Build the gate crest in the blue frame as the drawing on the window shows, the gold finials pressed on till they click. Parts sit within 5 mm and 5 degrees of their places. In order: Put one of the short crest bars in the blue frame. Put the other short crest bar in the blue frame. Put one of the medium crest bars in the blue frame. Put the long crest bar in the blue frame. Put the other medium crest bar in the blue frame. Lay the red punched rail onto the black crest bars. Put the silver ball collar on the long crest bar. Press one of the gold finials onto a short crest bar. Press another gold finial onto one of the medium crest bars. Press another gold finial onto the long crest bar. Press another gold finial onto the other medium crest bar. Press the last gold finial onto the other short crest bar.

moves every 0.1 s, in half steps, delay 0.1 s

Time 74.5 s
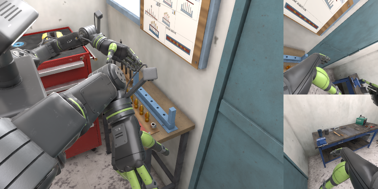C538 R514606318564576489481501402096t515488623i524605624m506606625r490540569l479538564e467552280 L487606431527513405408475471096t515512623i521394624m504394625r487393622l472396602e392630502

Rr500500498l501500498
Rr500500499l501500498
Li501500500r500508501l500501501
Li502500500m501500500r500538496l502520507
Rl500501499 Lm502500500r502563471l505552498
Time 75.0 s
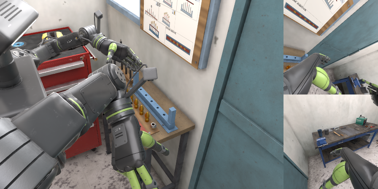C538 R514606318564576489481501402096t515488623i524605624m506606625r490540566l479538560e467552280 L487606431527513404408475471096t515512623i522395624m504394625r487408623l472401605e392630502

Lr502552451l507562471
Li501500500r502525452l505540452
Lr501504474l502512464
Ll500499484
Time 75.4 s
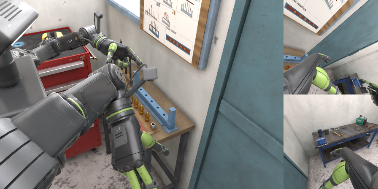C538 R514606318564576489481501402096t515488623i524605624m506606625r490540566l479539559e467552280 L487606431527513404408475471096t515512623i524395624m506394625r490460569l479462565e392630502

hold
Lr500500499l500499497
R498506501505500502500
R496516506513502505500
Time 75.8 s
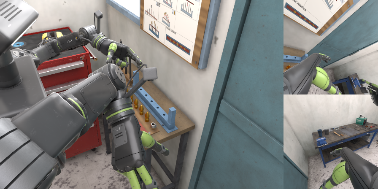C538 R514606318563577490481502402096t515488623i524605624m506606625r490540566l479539559e468552280 L487606431527513405408475471096t515512623i524395624m506394625r490460567l478461560e392630502

R494528511522504510500e504512490
R492540518530506516500e505516485
R487548527541510520500e508524477
R481552538551512524500e510534472
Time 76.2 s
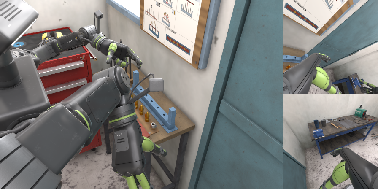C538 R512615323554584505475522406096t515488623i524605624m506606625r490540566l479539559e469556277 L487606431527513405408475471096t515512623i524395624m506394625r490460567l478461560e392630502

R478552552559516527500e513540469
R474550567565520531500e517546467
R469540582573524535500e518554466
R469522593579530539500e520562464
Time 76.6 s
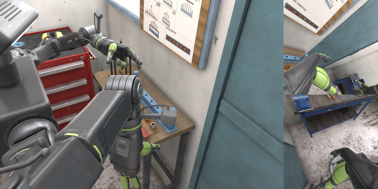C538 R506626339539583540453555431096t515488623i524605624m506606625r490540566l479539559e472565270 L487606431527513405408475471096t515512623i524395624m506394625r490460567l478461560e392630502

R472502605584536545500e522568465
R481480610587540553500e524574470
R493456609587546559500e526580474
R511432604586552566500e529586477
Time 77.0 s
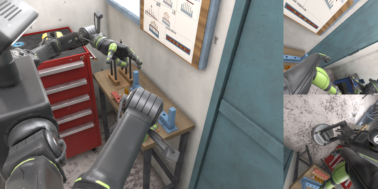C538 R502621363530557576418556491096t515488623i524605624m506606625r490540566l479539559e477580264 L487606431527513405408475471096t515512623i524395624m506394625r490460567l478461560e392630502

R531418591585554573500e532592484
R557412574581556581500e533594491
R579416556573556587500
R599430539567554593500
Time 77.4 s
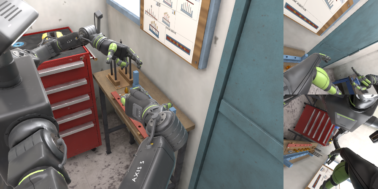C538 R518601380543527586416479549096t515488623i524605624m506606625r490540566l479539559e485599262 L487606431527513405408475471096t515512623i524395624m506394625r490460567l478461560e392630502

R614454524559552601500
R622484517550548605500e534588520
R621518515542542606500e537580532
R610550519534538607500
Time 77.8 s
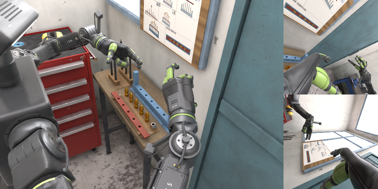C538 R541600383549532581470419550096t515488623i524605624m506606625r490540566l479539559e492617266 L487606431527513405408475471096t515512623i524395624m506394625r490460567l478461560e392630502

R593578526525532607500
R572596533517526603500
R546610542510520598500e527568549
R519616546504514594500e523564551
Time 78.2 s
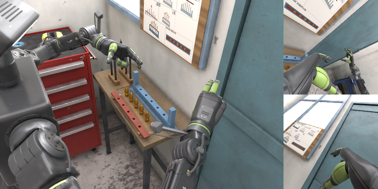C538 R557625391527555579554424535096t515488623i524605624m506606625r490540566l479539559e499631276 L487605431527513405408475471096t515512623i524395624m506394625r490460567l478461560e392630502

R497614549499508587500
R479606550494504578500
R465594547490502569500
R459580541490500558500
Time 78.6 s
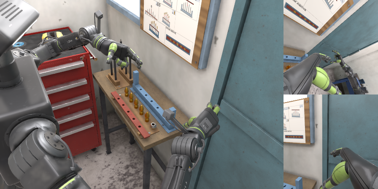C538 R551649401493564576588468535096t515488623i524605624m506606625r490540566l479539559e503641286 L487606431527513405408475471096t515512623i524395624m506394625r490460567l478461560e391630502

R456566535490498550500
R458552528489496541500
R464538522491496530500
R472526516493496520500
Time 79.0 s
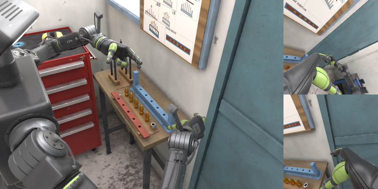C538 R543659407474564572592494538096t515488623i524605624m506606625r490540566l479539559e505645292 L487606431527513405408475471096t515512623i524395624m506394625r490460567l478461560e391630502

R482514508495498513500
R490504502
hold
hold
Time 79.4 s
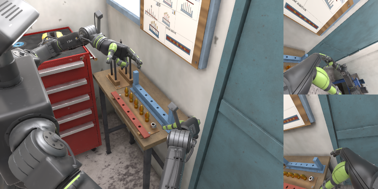C538 R540661408470564570592500539096t515488623i524605624m506606625r490540566l479539559e506645294 L487606431527513405408475471096t515512623i524395624m506394625r490460567l478461560e391630502

hold
hold
R497496499
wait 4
L499494498496500500500
L499488498489500500500
L502480499479498502500
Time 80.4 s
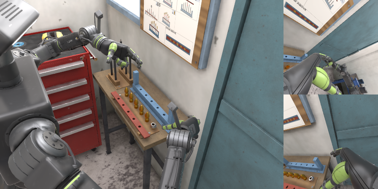C538 R540661408470564570592500539096t515488623i524605624m506606625r490540566l479539559e506645294 L487604431527509404408473472096t515512623i524395624m506394625r490460567l478461560e392631502

L503472501469498504500e499504498
L506462504460498504500e498500501
L508454510452496505500e498502501
L510446518442496507500e499508498
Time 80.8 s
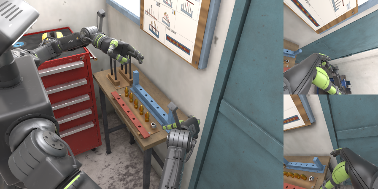C538 R540661408470564570592500539096t515488623i524605624m506606625r490540566l479539559e506646294 L489596432529482406409463479096t515512623i524395624m506394625r490460567l478461560e391631502

L510442528431496507500e498514494
L513440542423496508500e498516494
L516442558415496509500e498514496
L517446577409496510500e497512497
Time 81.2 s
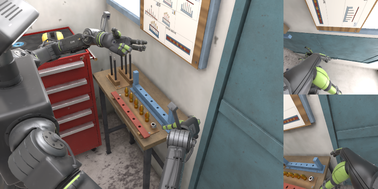C538 R540661408470564570592500539096t515488623i524605624m506606625r490540566l479539559e506645294 L493580445534431437413451507096t515512623i524395624m506394625r490460567l478461560e391634501

L518454594402496510500e496514495
L517466614395496509500
L517486629390494507500
L514510644388492506500
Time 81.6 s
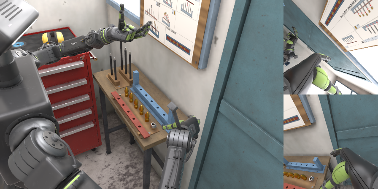C538 R540661408470564570592500539096t515488623i524605624m506606625r490540566l479539559e506645294 L497573470540409496416461537096t515512623i524395624m506394625r490460567l478461560e390637500

L507530657384490503500e493518494
L497550670379486496500e496512495
L484564680378480492500e497506497
L471570675383474490500e497502499
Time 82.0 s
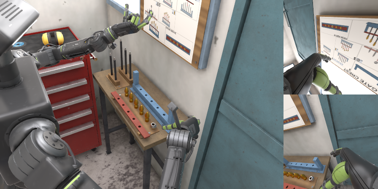C538 R540661408470564570592500539096t515488623i524605624m506606625r490540566l479539559e506645294 L496587515534449579410508544096t515512623i524395624m506394625r490460567l478461560e388639499

L459572658391472487500e496498502
L452572635399472486500
L448572610405474485500
L447572587410474486500
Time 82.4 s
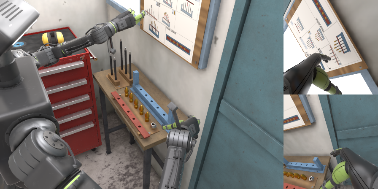C538 R540661408470564570592500539096t515488623i524605624m506606625r490540566l479539559e506645294 L487605542516509598408537512096t515512623i524395624m506394625r490460567l478461560e387639499

L447574565414474486500e497490503
L449572543418476486500e495488504
L452566524423478487500e499492503
L458560509428480489500e501494502
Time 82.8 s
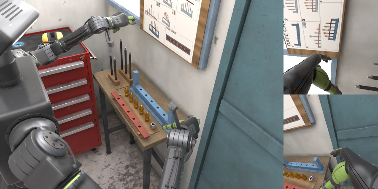C538 R540661408470565570592500539096t515488623i524605624m506606625r490540566l479539559e506645294 L475626552504570571414539466096t515512623i524395624m506394625r490460567l478461560e386637500

L464552496432482492500e501496502
L468542485436484492500e503494503
L471532477443486493500e501494502
L475522476452488494500e501494502
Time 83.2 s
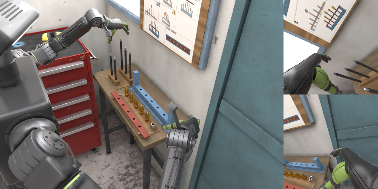C538 R540661408470564570592500539096t515488623i524605624m506606625r490540566l479539559e506645294 L468636547503595532421522442096t515512623i524395624m506394625r490460567l478461560e385635500

L478516474459490495500e501496502
L482512477464494498500e503498501
L485506480471496499500e503496501
L490502482480496498500
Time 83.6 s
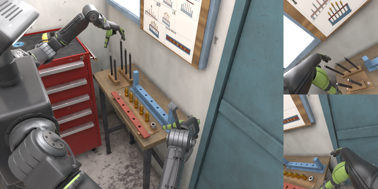C538 R540661408470565570592500539096t515488623i524605624m506606625r490540566l479539559e506645294 L465639542504600508424508435096t515512623i524395624m506394625r490460567l478461560e385635500

L493500488487498499500
hold
L498498496498500501500
L498498496
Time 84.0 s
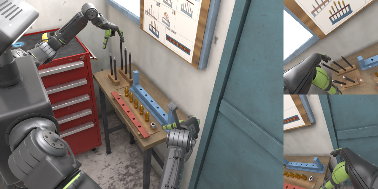C538 R540661408470565570592500539096t515488623i524605624m506606625r490540566l479539559e506645294 L464639541504600503425505434096t515512623i524395624m506394625r490460567l478461560e385635500

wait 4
L498496496
L498494496
hold
hold
hold
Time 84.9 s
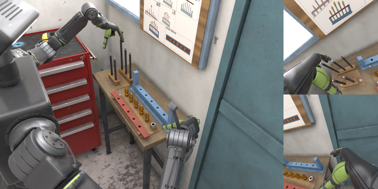C538 R540661408470565570592500539096t515488623i524605624m506606625r490540566l479539559e506645294 L464639541504600503425505434096t515512623i524395624m506394625r490460567l478461560e385634500

Rt500509501i500488501m500491500 Lt500491501i500513501m500509500
Rt500512501i500485501m500488500 Lt500488501i500515501m500512500
Rt500514501i500487500m500488500 Lt500486501i500513500m500512500
Rt500512500i500489500m500488500 Lt500488500i500511500m500512500
Rt500512500i500488500m500488500 Lt500487500i500512500m500512500
